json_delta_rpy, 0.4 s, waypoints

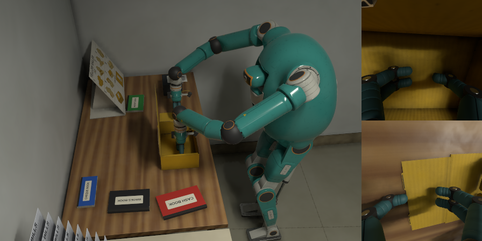R 494 -188 6, 1 21 -98, 0 98 21, 49, tips 0 -34 129, 12 32 130, -12 32 130. L 497 113 2, 1 4 -100, 0 100 4, 35, tips 0 28 130, 12 -25 130, -12 -25 130. Base. Camera 567 1420 1238, -5 -78 -62, -100 8 -3

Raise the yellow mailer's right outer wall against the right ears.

{"right": {"position": {"x": 1.4, "y": 3.3, "z": 1.2}, "rotation": {"roll": 0.2, "pitch": 0.4, "yaw": 0.2}, "grip": 0.38, "thumb": {"thumb_x": 0.0, "thumb_y": 2.0, "thumb_z": 1.0}, "index": {"index_x": 0.0, "index_y": 0.1, "index_z": -0.3}, "middle": {"middle_x": 0.0, "middle_y": 0.8, "middle_z": 0.3}}, "left": {"position": {"x": -0.3, "y": 1.0, "z": -15.8}, "rotation": {"roll": 1.4, "pitch": 0.3, "yaw": 0.2}, "grip": 0.41, "thumb": {"thumb_x": 0.0, "thumb_y": -0.9, "thumb_z": -1.0}, "index": {"index_x": 0.0, "index_y": -18.1, "index_z": 8.0}, "middle": {"middle_x": 0.0, "middle_y": -15.4, "middle_z": 7.0}}, "base": {"forward": 0.0, "left": 0.4, "turn_left": 0.0}}
